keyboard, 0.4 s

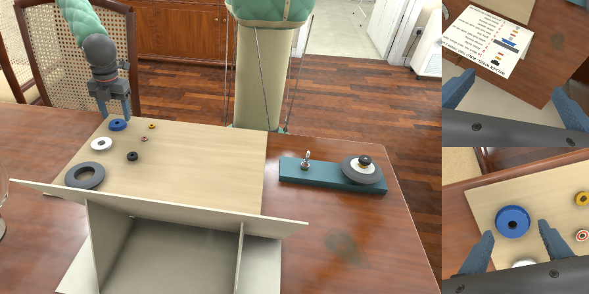R -322 526 785, 0 100 0, 98 0 -17, 64. L 232 66 466, -35 90 -27, 94 33 -12, 110. Camera 578, 1 64 77, 100 -1 0

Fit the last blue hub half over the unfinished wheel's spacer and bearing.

R> a3 f2 w2 L> a1
